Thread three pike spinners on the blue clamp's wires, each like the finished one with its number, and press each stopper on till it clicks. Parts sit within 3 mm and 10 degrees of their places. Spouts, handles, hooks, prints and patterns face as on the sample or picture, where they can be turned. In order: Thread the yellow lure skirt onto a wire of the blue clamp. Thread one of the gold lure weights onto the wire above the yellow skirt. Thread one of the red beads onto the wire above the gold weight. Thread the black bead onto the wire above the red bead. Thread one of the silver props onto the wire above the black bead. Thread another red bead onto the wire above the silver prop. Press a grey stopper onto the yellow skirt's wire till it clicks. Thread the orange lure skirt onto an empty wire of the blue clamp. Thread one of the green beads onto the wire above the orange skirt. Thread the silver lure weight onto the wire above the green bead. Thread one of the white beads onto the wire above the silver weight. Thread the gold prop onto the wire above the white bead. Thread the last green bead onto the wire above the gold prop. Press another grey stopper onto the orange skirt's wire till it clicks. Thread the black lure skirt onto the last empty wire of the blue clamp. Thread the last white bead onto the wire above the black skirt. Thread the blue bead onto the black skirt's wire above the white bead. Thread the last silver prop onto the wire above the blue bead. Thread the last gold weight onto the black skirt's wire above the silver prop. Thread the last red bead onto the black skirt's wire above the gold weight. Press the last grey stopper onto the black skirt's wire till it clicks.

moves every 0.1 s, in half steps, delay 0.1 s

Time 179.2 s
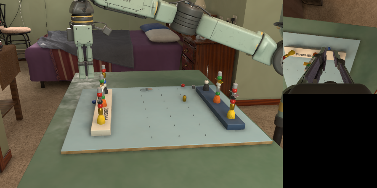C521 R455559447500600500480500598021e537519479

R500562500
R500540500
R500522500
R500514500
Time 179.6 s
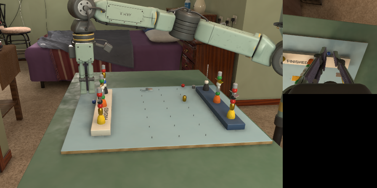C521 R455570448499600500480500598021e536525484

hold
hold
hold
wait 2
R500512497500496500500
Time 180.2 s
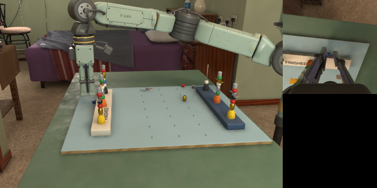C521 R455572448499600500480500598021e536526485

R500526494500492500500
R502532496
R502528499
R500522500
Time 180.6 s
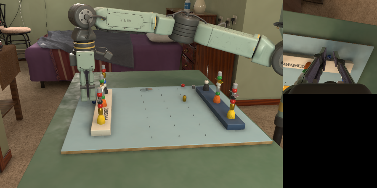C521 R455576447500600500477500597021e536528486

R498516501
R498510501
hold
R500502506
